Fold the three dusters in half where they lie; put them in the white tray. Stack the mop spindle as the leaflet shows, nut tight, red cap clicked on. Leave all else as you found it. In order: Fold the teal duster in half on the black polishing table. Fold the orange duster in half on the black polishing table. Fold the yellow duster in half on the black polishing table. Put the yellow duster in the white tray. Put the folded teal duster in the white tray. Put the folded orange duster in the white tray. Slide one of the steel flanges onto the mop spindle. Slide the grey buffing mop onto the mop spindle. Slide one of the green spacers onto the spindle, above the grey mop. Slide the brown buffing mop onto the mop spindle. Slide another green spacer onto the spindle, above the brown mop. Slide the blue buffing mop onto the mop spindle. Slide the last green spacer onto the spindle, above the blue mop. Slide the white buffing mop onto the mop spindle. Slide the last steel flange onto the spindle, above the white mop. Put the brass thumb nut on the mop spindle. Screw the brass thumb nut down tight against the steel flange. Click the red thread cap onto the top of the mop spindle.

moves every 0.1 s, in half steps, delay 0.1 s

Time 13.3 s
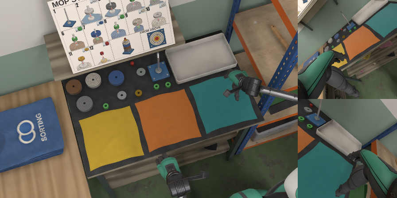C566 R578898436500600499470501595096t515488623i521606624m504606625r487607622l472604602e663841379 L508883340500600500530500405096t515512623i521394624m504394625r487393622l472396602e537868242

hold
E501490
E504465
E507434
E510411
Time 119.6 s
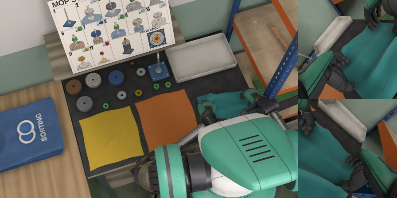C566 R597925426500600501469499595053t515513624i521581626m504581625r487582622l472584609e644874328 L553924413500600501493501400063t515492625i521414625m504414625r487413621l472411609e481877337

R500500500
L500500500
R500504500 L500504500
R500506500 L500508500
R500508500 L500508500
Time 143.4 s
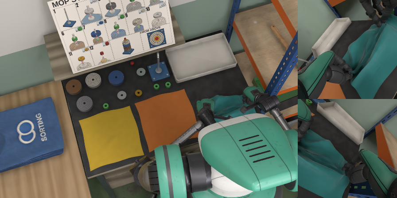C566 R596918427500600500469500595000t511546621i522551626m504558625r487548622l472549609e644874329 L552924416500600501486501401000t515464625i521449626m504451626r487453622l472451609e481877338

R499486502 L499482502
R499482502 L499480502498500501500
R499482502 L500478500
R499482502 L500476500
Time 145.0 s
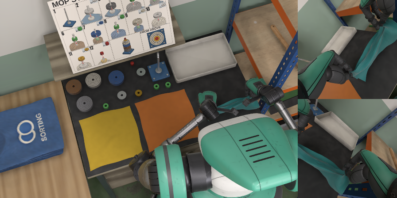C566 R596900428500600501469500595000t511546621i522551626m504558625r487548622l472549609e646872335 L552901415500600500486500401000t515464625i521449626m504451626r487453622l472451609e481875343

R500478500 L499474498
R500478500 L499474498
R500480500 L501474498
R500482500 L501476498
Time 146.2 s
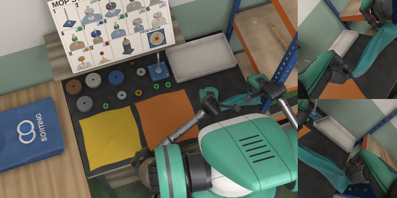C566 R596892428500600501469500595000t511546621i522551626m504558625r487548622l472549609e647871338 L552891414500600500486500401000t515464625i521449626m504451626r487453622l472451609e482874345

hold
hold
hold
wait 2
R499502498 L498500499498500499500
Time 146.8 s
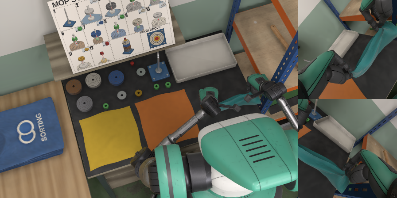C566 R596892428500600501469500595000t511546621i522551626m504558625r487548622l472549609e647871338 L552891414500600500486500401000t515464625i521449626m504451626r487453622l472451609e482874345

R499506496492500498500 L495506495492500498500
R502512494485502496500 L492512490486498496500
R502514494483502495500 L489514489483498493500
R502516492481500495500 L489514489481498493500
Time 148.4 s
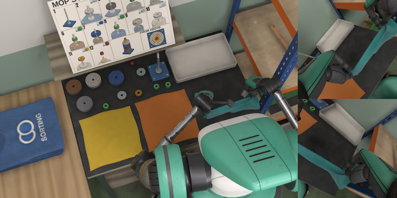C566 R596897425506598480470520593000t511547621i523551626m504558626r487548622l472549609e645871345 L549896410507598480488481403000t515464625i521449626m504451626r487453622l472451609e482875343

hold
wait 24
R504504501499500498500 L498502501498500499500
R503506503497500497500 L498506501496500499500
R503508505494500498500 L499508504496500499500
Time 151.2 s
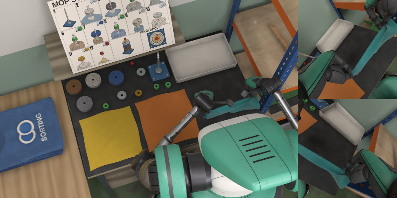C566 R596898425507598479470522593000t511547621i523551626m504558626r487548622l472549609e644871345 L550897410507597479488479403000t515464625i521449626m504451626r487453622l472451609e483875343

R502508507494500498500 L499508504496500501500
R502508507497500497500 L498508506496500499500
R502508507497500497500 L498510506494500498500
R500510506495500497500 L498512506494500498500
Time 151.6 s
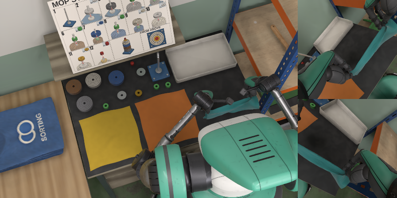C566 R596900426508597475470526592000t511547621i523551626m504558626r487548622l472549609e643871347 L550899411508596475488476404000t515464625i521449626m504451626r487453622l472451609e483875344

R500512508495500497500 L498510508496500499500
R500514508496500499500 L497512510496500499500
R499512510496500499500 L497514510496500499500
R499512510 L497514510
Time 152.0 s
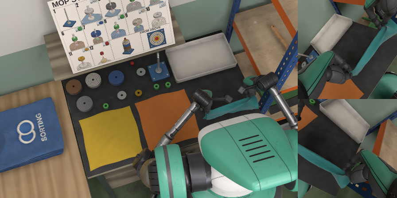C566 R596902427509595471471530591000t511547621i523551626m504558626r487548622l472549609e642871350 L550902412509595471488473405000t515464625i521449626m504451626r487453622l472451609e484875345

R499514510499500498500 L497514510498500499500
R499516510 L497516512
R497516512 L494516513
R496518514 L494518513
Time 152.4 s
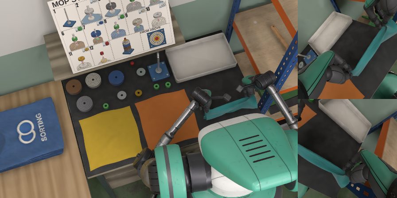C566 R595906429510595470471531590000t511547621i523551626m504558626r487548622l472549609e640872352 L549905415510595470488471405000t515464625i521449626m504451626r487453622l472451609e485875345

R496520515 L494520515
R495522517 L493520517
R495522519 L493520519
R494522521 L492522521
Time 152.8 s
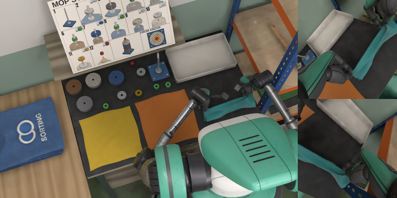C566 R594910433510595470471531590000t511547621i523551626m504558626r487548622l472549609e638872354 L548909418510595470488471405000t515464625i521449626m504451626r487453622l472451609e485875346

R494522521 L492522521
R494520521 L492522523
R496518524 L492520523
R496518524 L492518523
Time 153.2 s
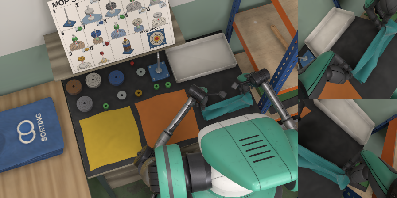C566 R593915438510595470471531590000t511547621i523551626m504558626r487547622l472549609e635872357 L546914423510595470488471405000t515464625i521449626m504451626r487453622l472451609e485874348

R494516521 L492516521
R494514521 L492514521
R494512521 L492512523
R494510521502500501500 L492510523502500501500e491490516
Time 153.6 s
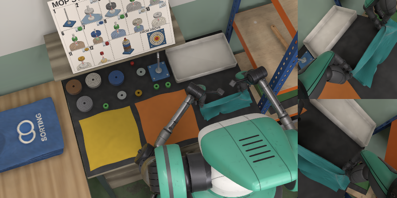C566 R591918442510595470471531590000t511547621i523551626m504558626r487547622l472549609e632872360 L545917427510595470488471405000t515464625i521449626m504451626r487453622l472451609e486873350

R494510521504500501500 L492510521504500501500e487488519
R494510523 L492510523e489488518
R494510521504500501500 L490510522504500501500e491488516
R494508521 L492508521
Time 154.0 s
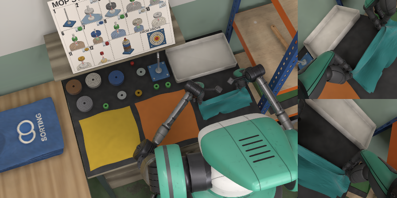C566 R590921447509596472471529591000t511547621i523551626m504558626r487547622l472549609e630871363 L543920432509596472488473404000t515464625i521449626m504451626r487453622l472451609e484871353

R495506519504500501500 L493508519504500501500
R495506519 L493506519
R495506517504500501500 L493504519503500503500
R495504517 L493504519505500503500
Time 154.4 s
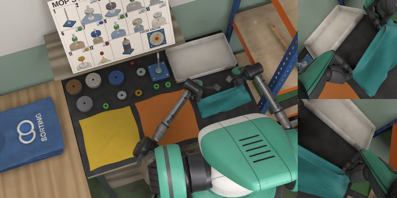C566 R588922451508596474471527592000t511547621i523551626m504558626r487547622l472549609e627870365 L542921436508596474489475404000t515464625i521449626m504451626r487453622l472451609e485870355

R496504515504500501500 L493504517
R496504515 L493504517504502501500
R496502515504500501500 L494502515504502501500
R496502514504500501500 L492502514504500501500
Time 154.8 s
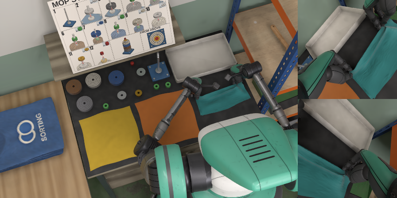C566 R587923454508597476470525592000t511547621i523551626m504558626r487547622l472549609e626870367 L541922439508597476488477403000t515464625i521449626m504451626r487453622l472451609e486869357

R497502512504500501500 L494502513504500501500
R497502512504500501500 L494502513506500502500
R497500510504500501500 L495500511
R497500510504500501500 L495500509503500503500
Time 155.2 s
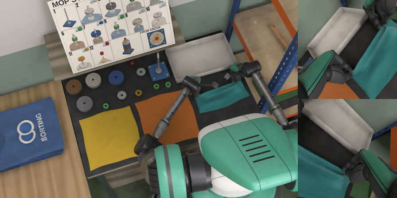C566 R587924457507597478470523593000t511547621i523551626m504558626r487547622l472549609e625869368 L540923442507597478489479403000t515464625i521449626m504451626r487453622l472451609e486869357

R497500510 L495500509503500503500
hold
hold
hold
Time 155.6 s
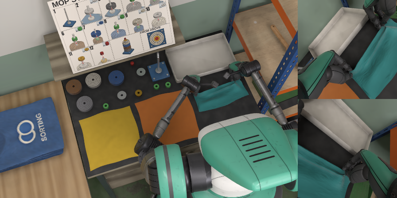C566 R586924458506598479470522593000t511547621i523551626m504558626r487547622l472549609e624869368 L540923443506598480489480403000t515464625i521449626m504451626r487453622l472451609e486868358

R502500501499500498500t508526486i496477488 L501502502498500499500i499514494
R499502502497500497500t506516492i497486493m500493496r500505500l499505501 L503504505496500499500t502483494i500507497m500501498r500495500l499495501
R498502506494500498500t504496501i498503499m500502499r500513501l499511501 L502504507497502497500t500498498i500492501m500490499r500490500l499490501
R498502508494500498500t504481504i499514501m500508500r500516501l500517500 L500502508495502497500t500509499i499485501m500485500r499478502l500484500
R495498509494500498500t505477505i500516500m501508500r501510499 L497500510494500498500t499512499i499485499m500487499r500484500l501485499
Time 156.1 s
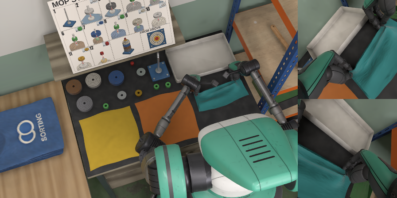C566 R586924459508597476471525592000t510547620i521554626m503561626r487556622l471557610e622868371 L540924444508597477488478403003t516463624i522444626m504445625r487445622l471444610e488867360

R493496511494500498500t504480503i500513499r500508499l501506499 L499498510494500498500m500490500r500492499l501491499
R494494513t501493501i500505499r500505499l501505499 L499496512496500499500t500504500i500496499r501498499l501495499
R496494514t500499500r500504500 L496492514m500498500l500498500
R497490512502500501500i500499500m500500499 L494490513r500499500
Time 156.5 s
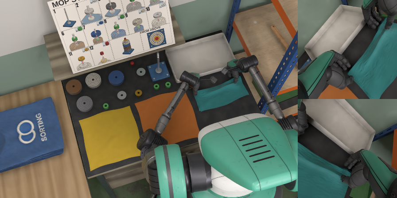C566 R585923461509596473471528591028t515525625i521568625m504567626r487567621l472568609e620866374 L540923447509596473488474404027t515474624i521432625m504432625r488433622l473431609e489865362

R495486511504500501500 L495486511504500501500
R495482509506500502500t500501500 L497482512506500502500
R497480505506500502500 L498482508506500502500
R499482502506500502500 L499482504506500502500
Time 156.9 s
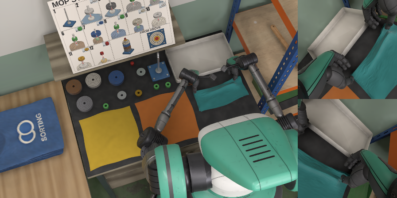C566 R584920464508597476471525592026t515526624i521568625m504568625r488568621l472570609e620865375 L539920449508597476488477403026t515474624i521432625m504433625r487432622l472430609e489865363

R502484501506500502500 L498482499508500502500
R502484499506500502500 L501482498508500502500
R501484498506500502500 L501484498505500503500
R499484496506500502500 L501484498505498503500
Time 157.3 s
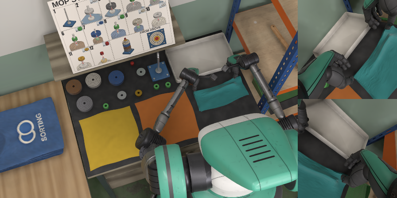C566 R584917464507598481470521593026t515526624i521568625m504568625r488568621l472570609e622866373 L539916449507598481489482402026t515474624i521432625m504433625r487432622l472430609e487865362

R499484496508500502500 L499484498506498502500
R501484496508498502500 L499484496506500502500
R501484496505498503500 L499484496506500502500
R502486494505500503500 L502484494506498502500
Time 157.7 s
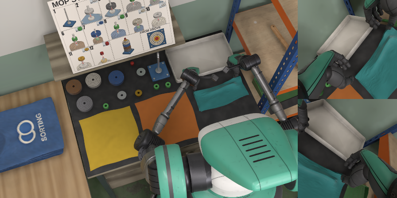C566 R584914463506599486469515594026t515526624i521568625m504568625r488568621l472570609e624868371 L538913449505599485489486402026t515474624i521432625m504433625r487432622l472430609e485866361

R502486494506500502500 L502486494505498503500
R502486494506500502500 L502486494505498503500
R502486494506500502500 L502486494506498502500
R502488494506500502500 L500488494506498502500
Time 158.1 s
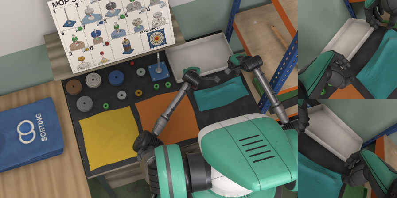C566 R584911462504599490469511595026t515526624i521568625m504568625r488568621l472570609e626869368 L539910448503599489491490401026t515474624i521432625m504433625r487432622l472430609e484867359

R502488494504500501500 L500490492506498502500
R502490492504500501500 L502490492504500501500
R502492492504500501500 L502490494503500503500
hold
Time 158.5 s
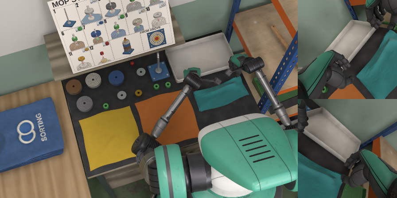C566 R585908461503600494469507595026t515526624i521568625m504568625r488568621l472570609e628870366 L539908447503600493492493401026t515474624i521432625m504433625r487432622l472430609e483868358

R501498498 L501498498
hold
hold
R484498491501498502500t500497500i500503500m500503500r500503500l500503500 L486498492502498501500t500503500i500497500m500497500r500497500l500496500
R467494483503498503500t500491500i500508500m500508500r500509500l500509500 L469496483504498501500t500509500i500491500m500491500r500491500l500491500
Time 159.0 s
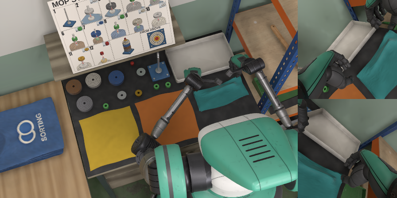C566 R585908461503600494469506595026t515526624i521568625m504568625r488568621l472570609e628870365 L539907446502600494492494400027t515474624i521432625m504433625r487432622l472430609e482868357

R457494474506496502500t500486500i500513500m500513500r500512500l501511500 L457496476504498499500t500514500i500487500m500486500r500488500l500487500
R454492471506496502500t500486500i500513500m500513500r500513500l501511500 L453496473504498499500t500513500i500487500m500487500r500487500l500488500e453502469
R451494468505496503500t500491500 L450498470506496502500
R447496467505494503500 L447498467506496502500t500504500l500496500
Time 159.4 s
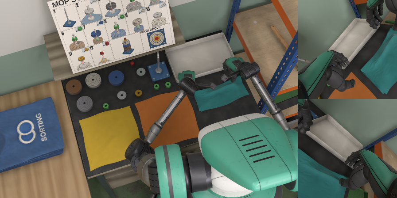C566 R575907455501600498467502594055t515512625i521582625m504582625r488582621l473583609e626873361 L530907441502600498494498400055t515488624i521418625m504418625r487418622l472415609e473869350

R443498464505494503500l499503500 L445498465506498502500
R442496462505494503500 L444496462506496502500
R441496457506492502500 L442498460504496501500
R441498457504492501500 L441500459504496501500
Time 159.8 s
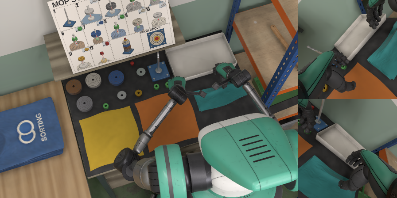C566 R563906448499600502462498593060t515509625i521584625m504584625r488584621l472587609e623875357 L518906434501600502497502400060t515491624i521416625m504416625r487415622l472413610e462868339

R442500455503494503500 L441500457504496501500
R440500455503494503500 L442500455504496501500
R442504453503492503500 L444502456504496501500
R444508454503492503500e495504488 L444506454504496501500e450466447
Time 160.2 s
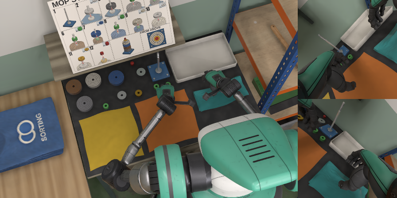C566 R550906438497600505458494590060t515509625i521584625m504584625r488584621l472587609e618878353 L505906424501600505500505400060t515491624i521416625m504416625r487415622l472413610e452864327

R445512452503492503500e505500497 L448510453504496501500
R448516453504492501500e498504493 L450516454504496501500
R452522454502494501500e488508482 L454520455502496501500
R454524455501494502500e494504490 L456522455502496501500
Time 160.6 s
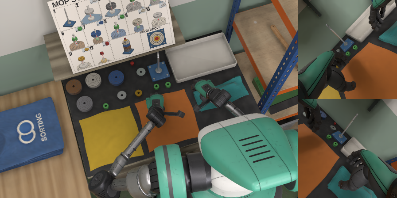C566 R539909428496600508453491588060t515509625i521584625m504584625r488584621l472587609e618879350 L494909414500600508503508400060t515491624i521416625m504416625r487415622l472413610e443856315

R458522458501494502500e502498501 L459522460502496501500
R463522461502494501500e499500498 L465522462502496501500
R468520466502494501500e492504492 L470520465
R473518470e497502497 L475518470502498501500
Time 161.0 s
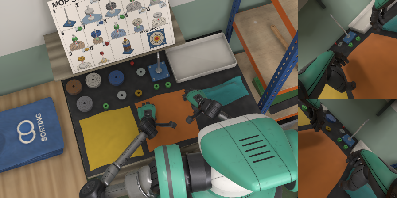C566 R530914419494599509449490585060t515509625i521584625m504584625r488584621l472587609e617879350 L486914406500599510506510401060t515491624i521416625m504416625r487415622l472413610e438848308

R484510481e501500502 L484510481
R495502495
L500500500
hold
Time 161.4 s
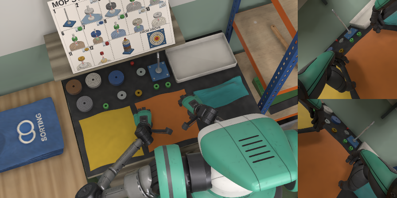C566 R527916416494599509448489585060t515509625i521584625m504584625r488584621l472587609e617879350 L483916403500599511507511401060t515491624i521416625m504416625r487415622l472413610e437846306

R500502500 L500502500
R499510498500498500500 L501510498
R500520494 L501520498
R502526492 L502526499
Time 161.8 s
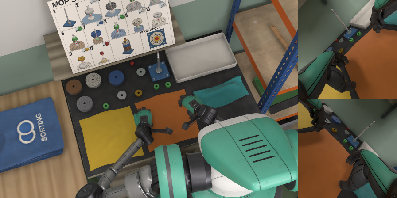C566 R527918416494599509447489584060t515509625i521584625m504584625r488584621l472587609e617879349 L483917402500599511507511401060t515491624i521416625m504416625r487415622l472413610e438847305

R502528494 L502524499498500499500
R500528494 L503524497
R500524494 L503522497
R501514496 L501514498
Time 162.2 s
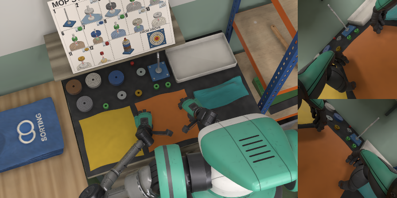C566 R527924415494599509447490584060t515509625i521584625m504584625r488584621l472587609e617880348 L484923402500600510506510401060t515491624i521416625m504416625r487415622l472413610e440850305

hold
R500500500
hold
R500498500500498500500
R500498500
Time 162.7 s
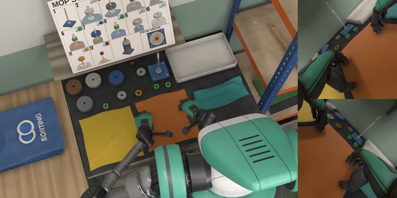C566 R527925414494599509447490584060t515509625i521584625m504584625r488584621l472587609e617880347 L484924402500600510507510401060t515491624i521416625m504416625r487415622l472413610e440851305

R500500500500500500500 L500500500
R500502500 L500502500
R500502500 L500504500
R500504500
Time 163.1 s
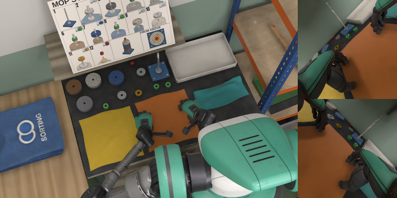C566 R527925414494599509447490584060t515509625i521584625m504584625r488584621l472587609e617880347 L484925402500600510507510401060t515491624i521416625m504416625r487415622l472413610e440851305

L500504500
hold
L499504502
hold
